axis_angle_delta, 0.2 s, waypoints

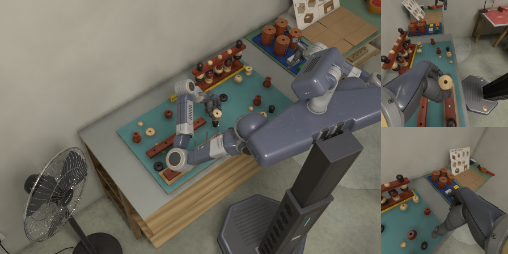R 500 -283 328, 28 29 -91, 71 -71 0, 72, tips 15 -12 123, 15 106 124, 6 43 74, -10 40 66, -22 39 60. L 376 186 278, -47 -14 -87, -49 86 13, 17, tips 15 -24 124, 15 -67 125, 6 -45 63, -11 -43 56, -22 -41 51. Base. Camera -514 718 1650, 52 -24 -82, -40 -92 1

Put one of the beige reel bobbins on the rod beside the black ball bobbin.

right position: 0.0 0.0 0.0; gripper: 7.2; thumb: 0.0 0.0 0.0; index: 0.0 0.0 0.0; middle: 0.0 0.0 0.1; ring: 0.0 0.0 0.0; little: 0.0 0.0 0.0
left position: -0.8 2.6 -0.7; rotation: -0.70 0.49 -0.51 8.7; gripper: 0.2; thumb: 0.1 -1.2 -0.2; index: 0.2 1.2 -0.3; middle: 0.0 0.0 0.0; ring: 0.0 0.0 0.0; little: 0.1 0.0 0.1
base: 0.0 0.0 0.0
